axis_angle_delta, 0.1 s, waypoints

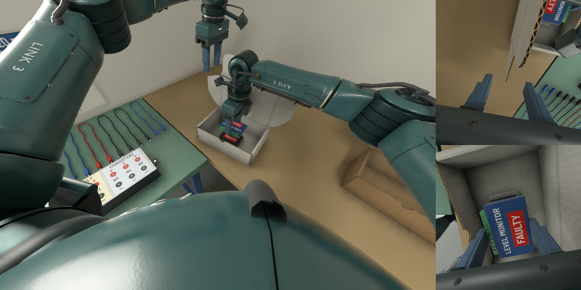R 492 57 87, 1 5 -100, 94 -34 -1, 63. L 619 168 235, 1 8 -100, -94 34 2, 50. Base. Head 14 52. Camera 103 18 459, 60 15 -78, 24 -97 0

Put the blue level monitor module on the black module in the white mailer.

right position: 0.1 0.1 -4.2; rotation: 0.37 -0.92 -0.10 0.3; gripper: 5.1
left position: 0.2 0.2 0.0; rotation: -0.33 -0.70 0.63 0.6
base: 0.0 0.0 0.0
head: 0.3 0.0
